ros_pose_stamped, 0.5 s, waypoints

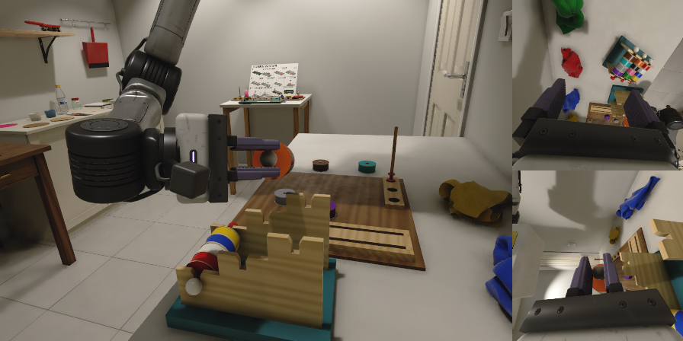R 315 -102 238, -53 84 -13, 32 6 -94, 20. L 606 135 402, 0 0 -100, 0 -100 0, 94. Base. Camera 654 6 356, -88 -31 -35, -32 95 -6
right_pose: {position: {x: 0.3149, y: -0.1021, z: 0.2379}, orientation: {x: -0.681, y: -0.319, z: 0.084, w: 0.654}}
right_gripper: {position: 0.0203}
left_pose: {position: {x: 0.6065, y: 0.1354, z: 0.4015}, orientation: {x: -1.000, y: 0.000, z: 0.000, w: 0.000}}
left_gripper: {position: 0.0940}
base: {forward: 0.0000, left: 0.0000, turn_left: 0.000}

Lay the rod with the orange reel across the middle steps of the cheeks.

right_pose: {position: {x: 0.3733, y: -0.1252, z: 0.1632}, orientation: {x: -0.686, y: -0.180, z: 0.161, w: 0.686}}
right_gripper: {position: 0.0003}
left_pose: {position: {x: 0.6064, y: 0.1355, z: 0.4015}, orientation: {x: -1.000, y: 0.000, z: 0.000, w: 0.000}}
